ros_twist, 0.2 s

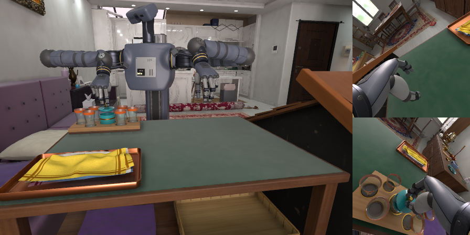R 424 -92 116, 0 0 -100, 96 27 0, 7, tips 15 32 124, 24 53 125, 5 55 125, -10 43 56, -22 42 51. L 474 352 168, 0 0 -100, -86 -50 0, 62, tips 15 -8 124, 24 -85 126, 6 -85 125, -10 -40 66, -22 -39 59. Base. Camera 1235 387 286, -95 -17 -26, -18 98 0

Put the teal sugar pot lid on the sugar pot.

right_twist: {linear: {x: 0.000, y: 0.000, z: -0.040}, angular: {x: 0.00, y: 0.00, z: 0.00}}
right_gripper: {position: 0.000}
right_thumb: {thumb_x: 0.000, thumb_y: 0.000, thumb_z: 0.000}
right_index: {index_x: 0.000, index_y: 0.000, index_z: 0.000}
right_middle: {middle_x: 0.000, middle_y: 0.000, middle_z: 0.000}
right_ring: {ring_x: 0.000, ring_y: 0.000, ring_z: 0.000}
right_little: {little_x: 0.000, little_y: 0.000, little_z: 0.000}
left_twist: {linear: {x: 0.000, y: 0.000, z: 0.000}, angular: {x: 0.00, y: 0.00, z: 0.00}}
left_gripper: {position: 0.062}
left_thumb: {thumb_x: 0.000, thumb_y: 0.000, thumb_z: 0.000}
left_index: {index_x: 0.000, index_y: 0.000, index_z: 0.000}
left_middle: {middle_x: 0.000, middle_y: 0.000, middle_z: 0.000}
left_ring: {ring_x: 0.000, ring_y: 0.000, ring_z: 0.000}
left_little: {little_x: 0.000, little_y: 0.000, little_z: 0.000}
cmd_vel: {linear: {x: 0.000, y: 0.000}, angular: {z: 0.00}}
